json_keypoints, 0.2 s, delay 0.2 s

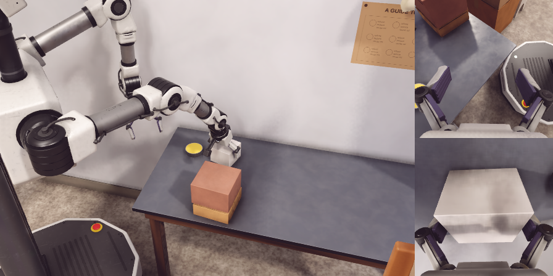R 710 -8 37, 30 16 -94, -47 88 0, 95. L 429 82 168, -8 -80 -60, -99 10 0, 96. Camera 30 -1159 1170, 36 69 -62, 88 -48 -2
{"right": {"points": [674.1, -27.1, 149.9, 737.3, -59.1, 37.2, 683.6, 42.7, 37.0]}, "left": {"points": [438.5, 177.6, 240.1, 370.9, 88.2, 168.0, 486.2, 76.1, 168.1]}}

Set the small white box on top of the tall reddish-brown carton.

{"right": {"points": [674.6, -26.4, 149.8, 735.2, -54.1, 37.0, 686.2, 38.9, 36.8]}, "left": {"points": [438.7, 177.7, 239.9, 371.0, 88.3, 167.9, 486.3, 76.1, 168.0]}}
